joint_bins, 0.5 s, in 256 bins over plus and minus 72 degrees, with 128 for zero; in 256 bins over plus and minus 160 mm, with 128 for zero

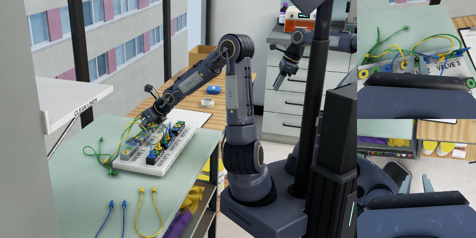R joints -22 -18 -15 113 -11 70 -38, 332 -239 212, 26 26 -93, 71 -71 0, 30. L joints -56 32 -71 115 20 6 -7, 534 289 102, 66 22 -72, 32 -95 0, 11. Torso joints 412. Base. Camera -786 1046 788, 75 -53 -40, -58 -82 -1

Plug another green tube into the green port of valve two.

128 128 128 128 128 128 128 70 123 127 123 126 127 132 128 1 128 128 128 128
